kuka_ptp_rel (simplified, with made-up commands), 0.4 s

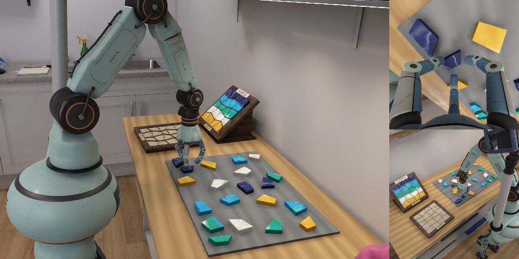R joints -17 29 124 -5 22 79, 373 118 51, 0 -1 -100, 54 -84 1, 45, tips 0 -31 147, 27 16 147, -26 15 147. Torso joints 312. Base. Camera 49 -1074 654, 26 90 -36, 96 -27 1

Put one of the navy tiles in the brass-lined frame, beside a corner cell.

PTP_REL {A1 -0.01, A2 0.62, A3 0.03, A4 -0.35, A5 -0.77, A6 0.31}
GRIP(45.5)
